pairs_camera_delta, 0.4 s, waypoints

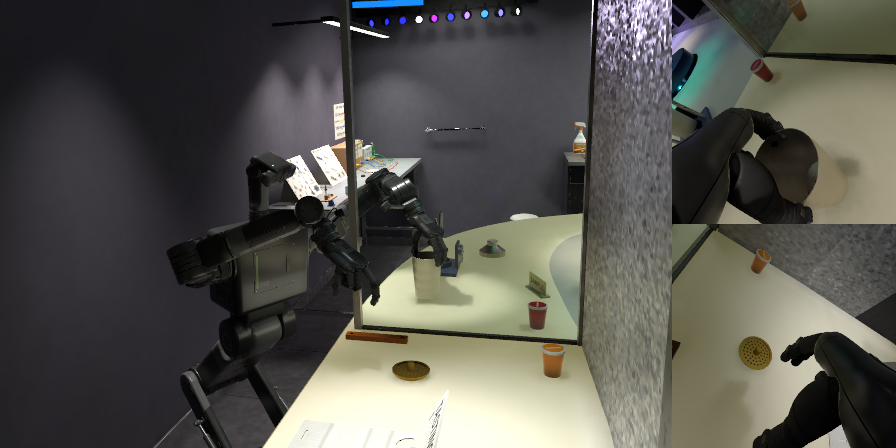R 45 167 1398, 5 97 23, 84 8 -54, 91, tips 15 -7 124, 23 96 126, 6 101 125, -10 40 66, -21 39 60. L 278 107 1817, 5 97 23, -66 -14 73, 79, tips 15 1 124, 23 -94 125, 6 -93 125, -10 -42 56, -22 -42 51. Base. Camera 663, -5 -97 -23

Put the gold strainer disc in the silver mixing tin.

R: position x=+69 y=+64 z=-19 rotation rx=+0.0 ry=+0.2 rz=+0.0 grip=-36 thumb thumb_x=+0 thumb_y=+19 thumb_z=+0 index index_x=+0 index_y=-19 index_z=+0 middle middle_x=+0 middle_y=-20 middle_z=+0 ring ring_x=+0 ring_y=+0 ring_z=+0 little little_x=+0 little_y=+0 little_z=+0 | L: position x=-51 y=-27 z=-25 rotation rx=+0.1 ry=+2.3 rz=+0.7 grip=-15 thumb thumb_x=+1 thumb_y=-28 thumb_z=-1 index index_x=-1 index_y=+16 index_z=+0 middle middle_x=+0 middle_y=+10 middle_z=+0 ring ring_x=+0 ring_y=+0 ring_z=+0 little little_x=+0 little_y=+0 little_z=+0 | base forward=+0 left=+0 turn_left=+0.0
